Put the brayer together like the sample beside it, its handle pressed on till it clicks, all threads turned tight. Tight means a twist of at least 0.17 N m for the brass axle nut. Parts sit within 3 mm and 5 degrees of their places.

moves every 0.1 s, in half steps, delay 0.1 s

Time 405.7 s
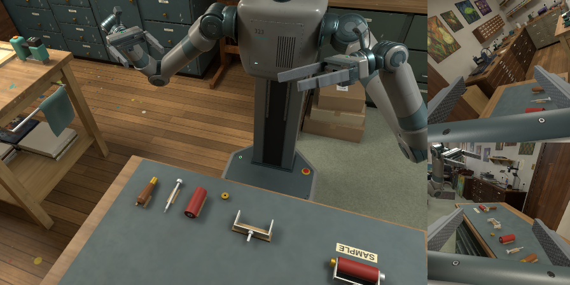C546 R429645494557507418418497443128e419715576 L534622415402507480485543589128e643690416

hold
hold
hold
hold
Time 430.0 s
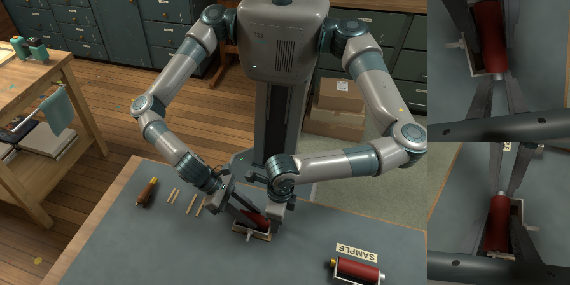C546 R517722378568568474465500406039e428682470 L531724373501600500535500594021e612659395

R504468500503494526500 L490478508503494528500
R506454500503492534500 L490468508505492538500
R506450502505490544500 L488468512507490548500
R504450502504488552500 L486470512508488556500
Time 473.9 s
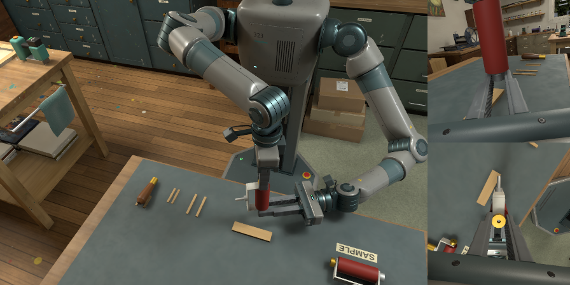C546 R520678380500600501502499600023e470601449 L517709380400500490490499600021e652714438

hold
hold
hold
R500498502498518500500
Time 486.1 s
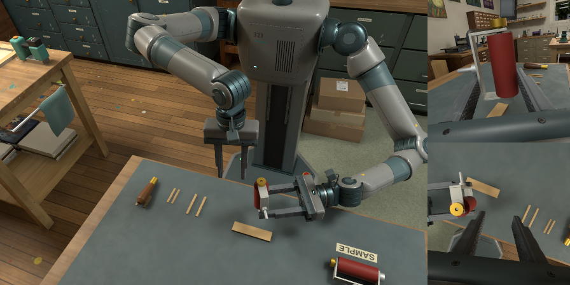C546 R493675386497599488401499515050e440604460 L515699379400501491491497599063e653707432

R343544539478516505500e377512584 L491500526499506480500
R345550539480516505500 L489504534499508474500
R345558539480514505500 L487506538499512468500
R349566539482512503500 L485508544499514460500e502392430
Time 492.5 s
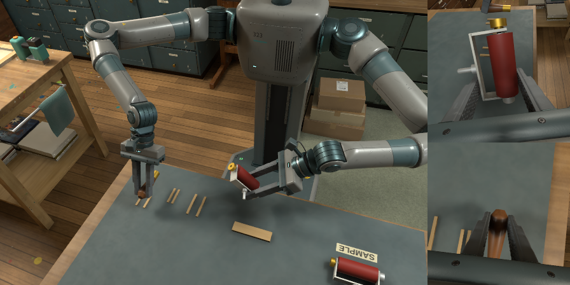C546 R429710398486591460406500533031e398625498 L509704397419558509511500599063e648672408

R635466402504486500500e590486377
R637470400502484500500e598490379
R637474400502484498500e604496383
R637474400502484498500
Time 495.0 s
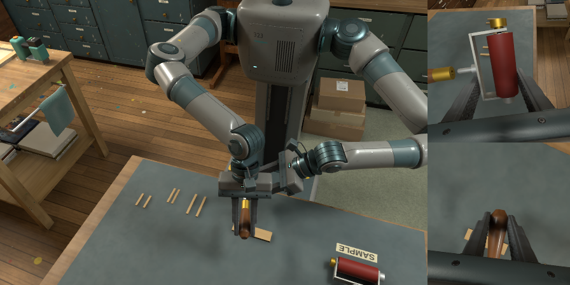C546 R506698355497593464401500510031e457621447 L510704397419558509511500599063e648672408

hold
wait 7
R498496508
R500496514500502500500
R499496518
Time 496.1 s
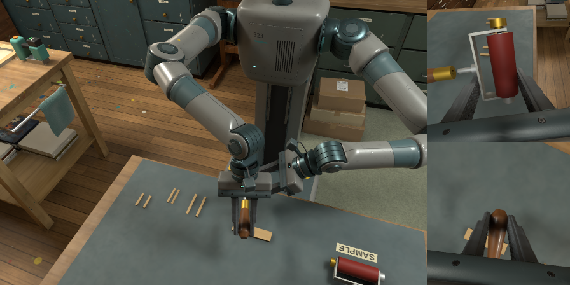C546 R505698356496593464401500510031e456621447 L510704397419558509511500599063e648672408

R499496520
R499496522
R499496520
R501498518
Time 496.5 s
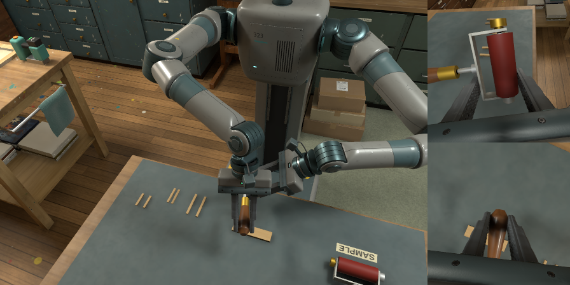C546 R505698358496593464401500511031e455620447 L510704397419558509511500599063e648672408

hold
hold
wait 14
R502498506
R500498500
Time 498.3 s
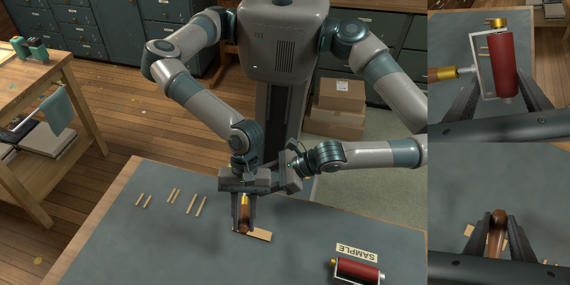C546 R505698358496593463401500511031e454619448 L510704398419558510512500599063e648672408

R500498494
R500498492
R500496494
R498496496
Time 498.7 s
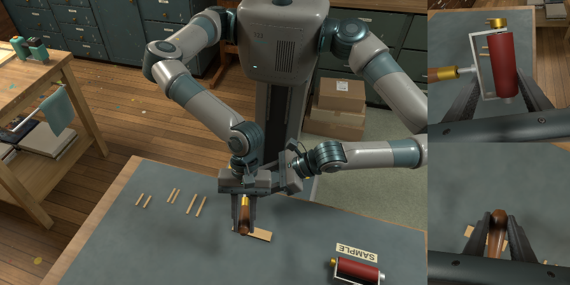C546 R505698357496593464401500511031e455620447 L510704397419558509511500599063e648672408

R498496500
hold
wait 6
R498498508
R498498514
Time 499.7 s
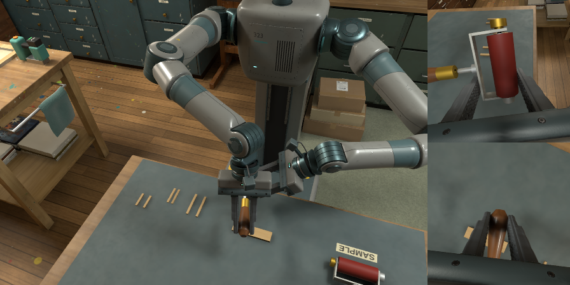C546 R505698356496593465401500511031e456620447 L510704397419558509511500599063e648672408

R497498520
R497498522
hold
hold
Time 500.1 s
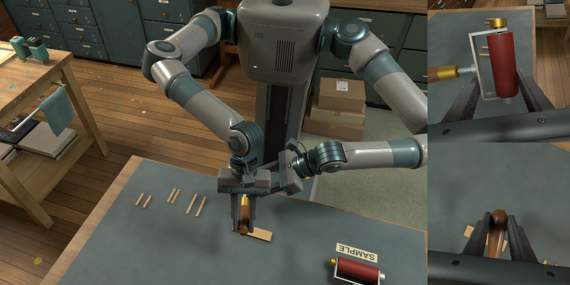C546 R505698358496593464401500511031e454620448 L510704398419558510512500599063e647672408

R502498512
hold
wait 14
R502498504
R502498500
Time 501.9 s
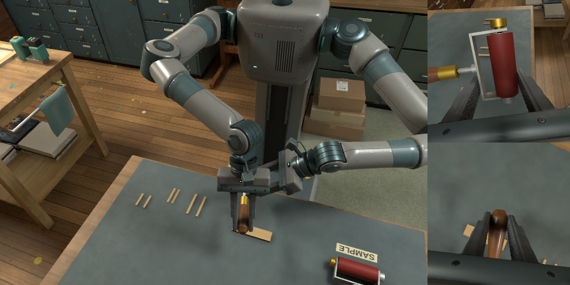C546 R505698358496593463401500511031e454619448 L510704398419558510512500599063e647672408

R500498494
R500498492
R498498492
hold
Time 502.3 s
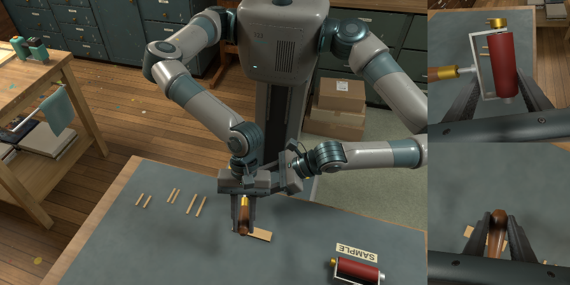C546 R505698357496593465401500511031e455620447 L510704397419558509511500599063e648672408

hold
hold
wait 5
R500498510
R500498514
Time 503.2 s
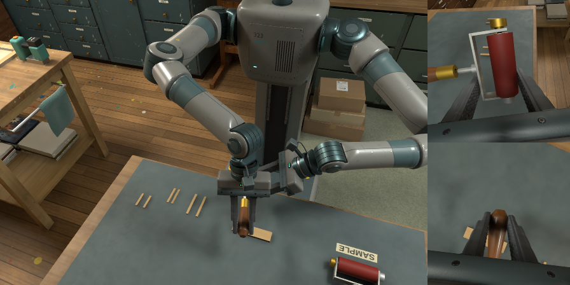C546 R505698356496593465401500511031e455621447 L510704397419558509511500599063e648672408

R499498520
R499496520
R499496518
hold
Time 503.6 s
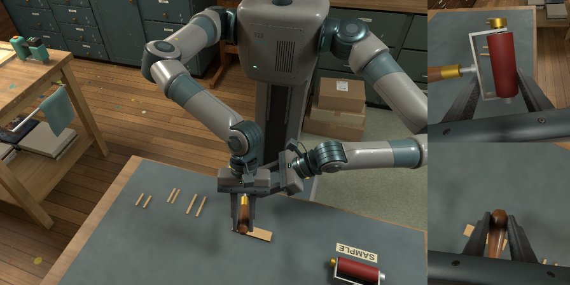C546 R505698359496593464401500511031e454620448 L510704397419558509511500599063e648672408

R500498506
hold
hold
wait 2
R500496512
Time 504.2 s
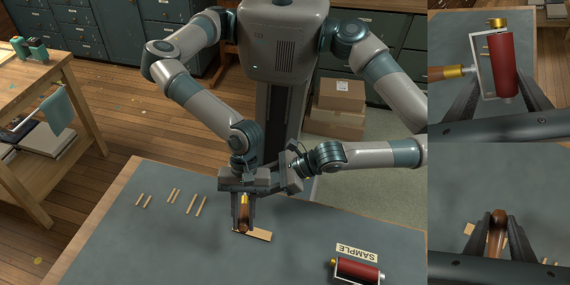C546 R505698359496593465401500511031e454620448 L510704397419558509511500599063e648672408

R501496522
R501496530
R501496532
R501498532
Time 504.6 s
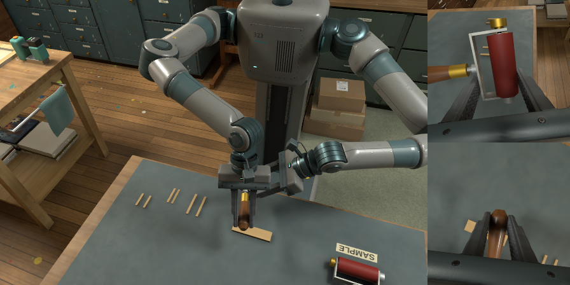C546 R505698362496593464401500511031e452619449 L510704397419558509511500599063e648672408

R501498532
R503498534
R505498536
R505498532 L500496492502496500500
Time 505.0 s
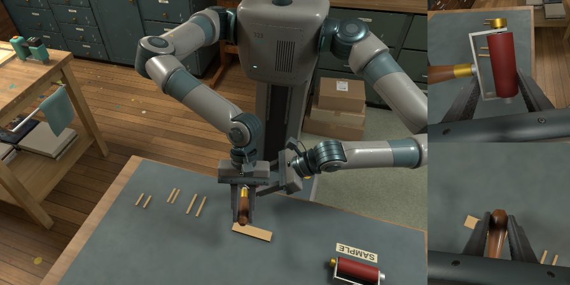C546 R505698365496593463401500511031e449617450 L510704399419557510512501599063e648672408

R505500526
R506500512
R504500498
R502498488
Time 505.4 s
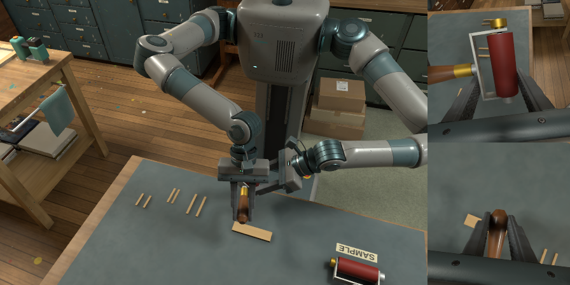C546 R505698366496593462401500511031e449617450 L510704399419557510513500599063e648672408

R501498482
hold
hold
R498496498
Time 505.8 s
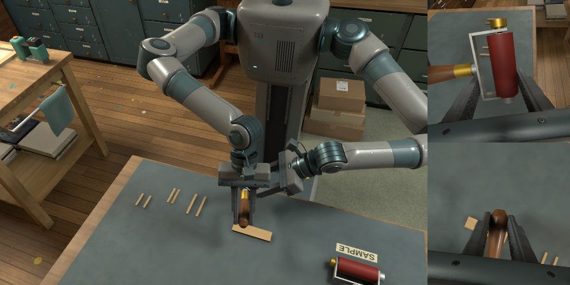C546 R506698363496593465401500511031e451619449 L510704397419558509511499599063e647672407

hold
hold
hold
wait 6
R498496502500500500515
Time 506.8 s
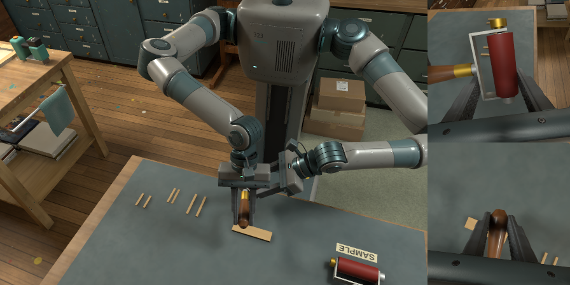C546 R506698363496594465401500511031e451619449 L510704396419558509510500599063e647672407

hold
hold
hold
R500490506
R500474512
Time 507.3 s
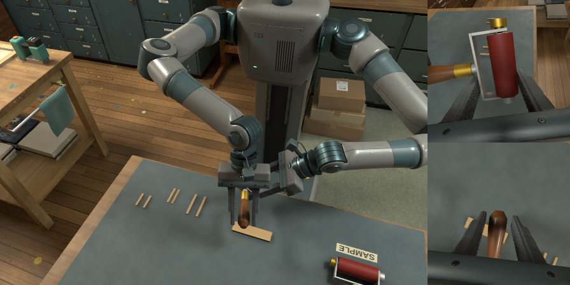C546 R505698363496594465401500510046e452619449 L510704397419558509510499599063e648672408

R497450522
R493428538
R474420555492500500500
R446426572482500501500e418436563
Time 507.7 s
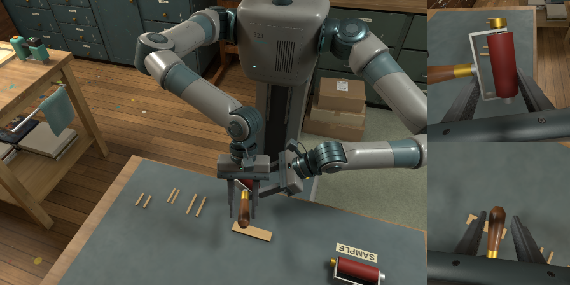C546 R505691366496593465401500510046e450615451 L510704397419558509510499599063e648672408

R415442589472500503500e385442586 L500498502498500498500
R393458601466500503500 L502500502496502492500
R381468608464500503500 L508506496495506480500
R374472612462500503500 L514512492491508468500
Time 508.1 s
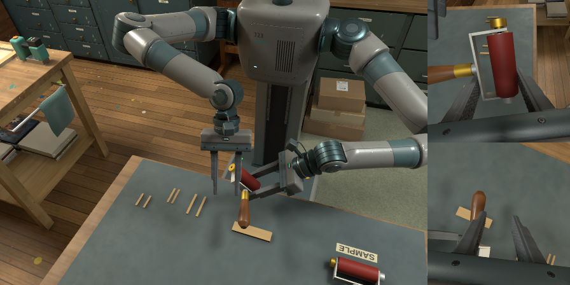C546 R492682379495587451401500511046e435605463 L510705397420560509511500599063e647672407

R372474612462500503500e360510640 L520520485487512452500
R372474612462500503500e365524650 L529526479484514439500
R376476612464500503500e375538656 L535528475482518429500
R379476610464500505500e385552663 L541528473480518423500
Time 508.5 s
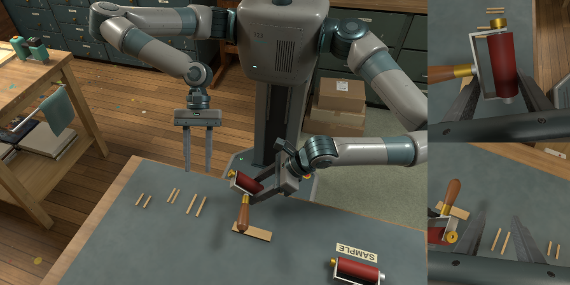C546 R473678396493574434401500510046e412605485 L513709394439578509518502598063e640665402

R391476599468500505500e399558659 L543526473480520423500
R407478585472500503500e424554644 L543524471480520423500
R430484564478500503500 L541526473482518429500
R453488545484500502500 L537530473484514441500
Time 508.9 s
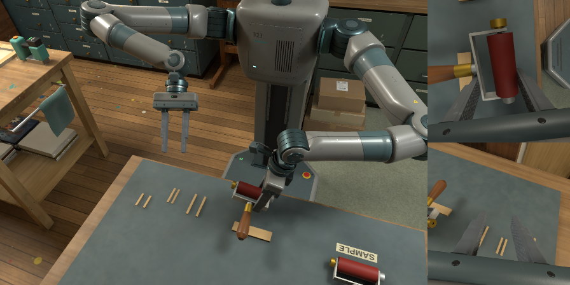C546 R454674413492560421401500510046e393615515 L520714389481598504531502595063e618651395

R473492527 L531540477489510460500
L525552479
L516556485
L512550490498500498500
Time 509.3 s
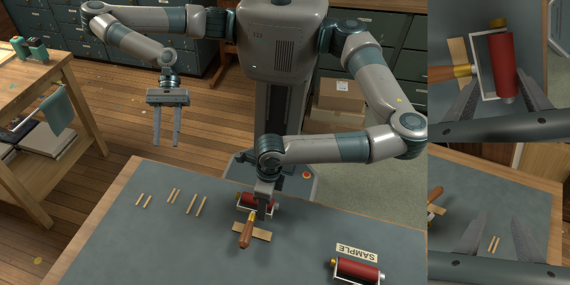C546 R450674416492557418401500510046e390618522 L524721386499600500535501594063e610650394

L506532498
hold
L500504504500500500510
L502502502500500500508
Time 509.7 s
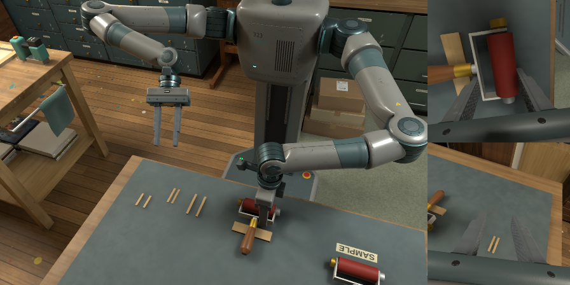C546 R451673416492557418401500510046e390618522 L525726385499600499535501594065e610653394

L502502502
hold
hold
hold
hold
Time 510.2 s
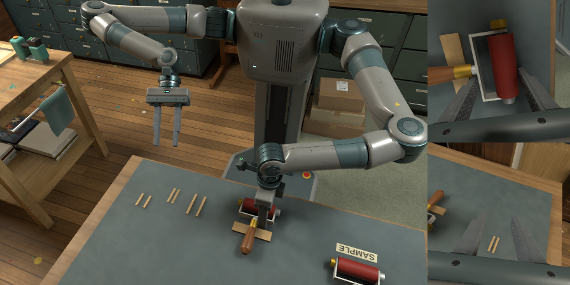C546 R451674416492557418401500510046e390618522 L524727385499600499535501594071e609653394

R502498502
R504498500 L504498500
hold
R506498500 L506498500
R504498500 L504498500
hold
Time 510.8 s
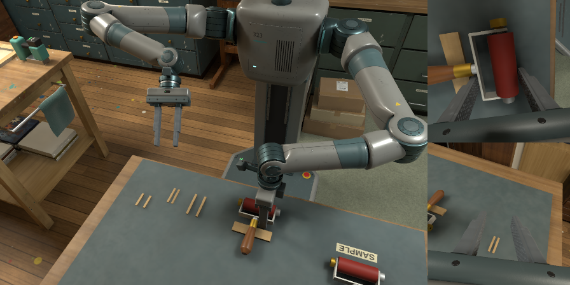C546 R451674416492557418401500510046e390618521 L525727385499600500535501594071e610653394

hold
L502484502
L502464502
L504434502
L506412500500500502500
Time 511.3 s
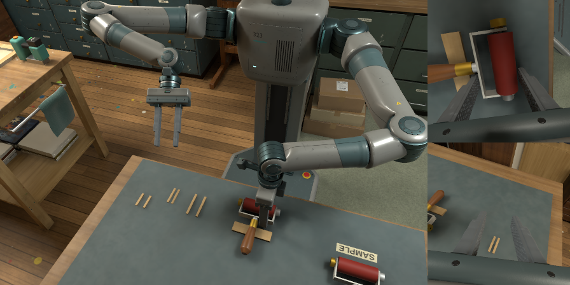C546 R451674415492557418401500510046e391618521 L525723385499600500535501594071e610651394

L516402500500494512500
L526406499501488526500
L538418499505478542500e625488520
L548428495506472556500e659508535
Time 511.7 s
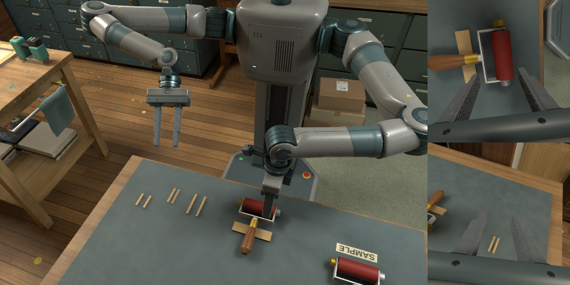C546 R451674416492557418401500510046e391618521 L527710385492600499532503595071e615646394

L556436496508468564500e678522552
L560438494508468566500
L562438494508468568500
L562436492508468568500
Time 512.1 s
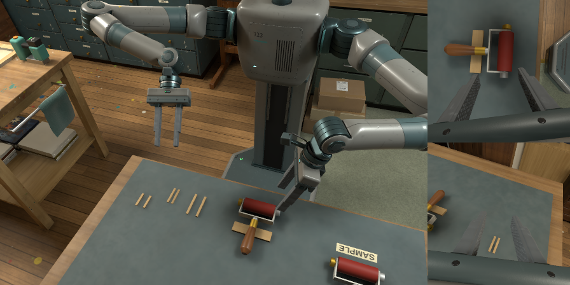C546 R451674415492557418401500510046e390618521 L536699383456590499511507599071e648649403

L560438492506468566500
L560438492506470562500
L552444494504472554500
L544452493505478546500
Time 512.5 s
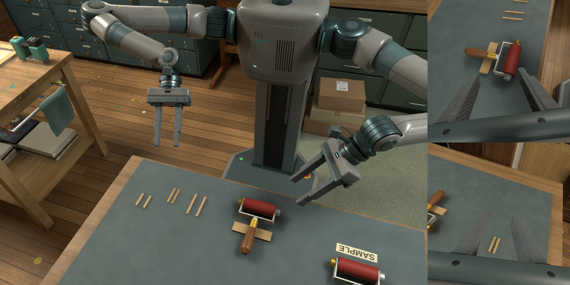C546 R451673415492557418401500510046e390618521 L545690382431572493494504600071e667653415

L532466495503484534500
L520478497501490522500
L510488500502494512500
L504492502
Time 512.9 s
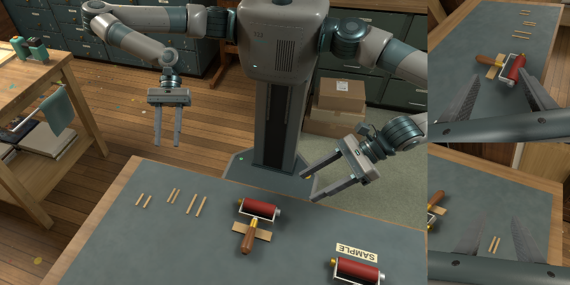C546 R451673415492557418401500510046e390618521 L550685381420559487485501599071e680653426

hold
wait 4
L498500502
L498500504
hold
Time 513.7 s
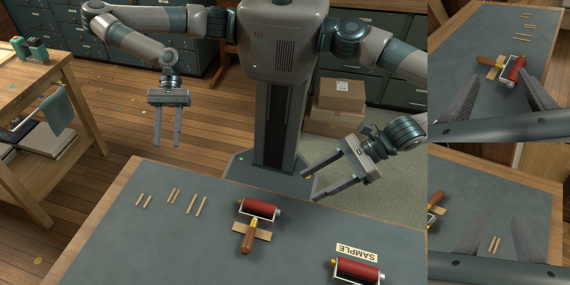C546 R451674415492557418401500510046e391618521 L550685381419558487484500599071e681653427

L498498504
hold
hold
hold
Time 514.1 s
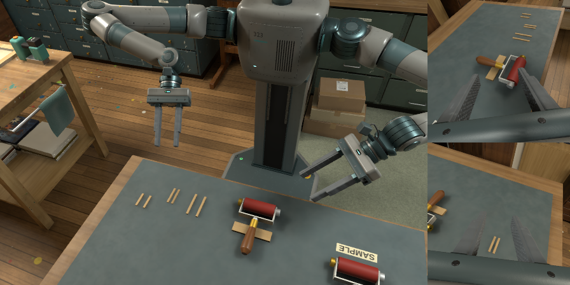C546 R451674415492557418401500510046e391618521 L550685381419558487484500599071e681653427

hold
hold
hold
hold
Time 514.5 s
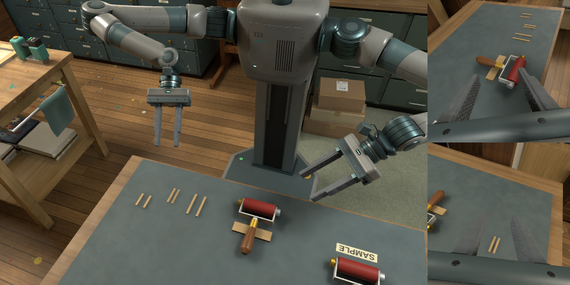C546 R451674415492557418401500510046e391618521 L550685381419558487484500599071e681653427

done
